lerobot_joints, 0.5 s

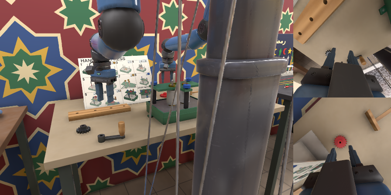R joints -3 16 69 -8 -71 29, 585 -222 111, 25 -12 -96, -42 -91 0, 42. L joints -1 -16 108 0 -92 -49, 333 212 121, 0 -1 -100, -76 -65 1, 42. Torso joints 845. Base. Camera -396 331 337, 88 -37 -29, -39 -92 -2
{"right_j1.pos": -2.7, "right_j2.pos": 16.0, "right_j3.pos": 69.0, "right_j4.pos": -8.0, "right_j5.pos": -70.7, "right_j6.pos": 29.4, "right_grip.pos": 44, "left_j1.pos": -0.5, "left_j2.pos": -16.1, "left_j3.pos": 108.1, "left_j4.pos": 0.3, "left_j5.pos": -92.2, "left_j6.pos": -49.0, "left_grip.pos": 44, "t1.pos": 845.0, "forward.pos": 0.0, "left.pos": 0.0, "turn_left.pos": 0.0}

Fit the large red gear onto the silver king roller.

{"right_j1.pos": -0.4, "right_j2.pos": 18.6, "right_j3.pos": 57.9, "right_j4.pos": -2.1, "right_j5.pos": -57.4, "right_j6.pos": 6.4, "right_grip.pos": 44, "left_j1.pos": 9.7, "left_j2.pos": -16.4, "left_j3.pos": 104.7, "left_j4.pos": 0.0, "left_j5.pos": -88.5, "left_j6.pos": -37.4, "left_grip.pos": 44, "t1.pos": 845.0, "forward.pos": -0.1, "left.pos": -0.1, "turn_left.pos": 0.0}
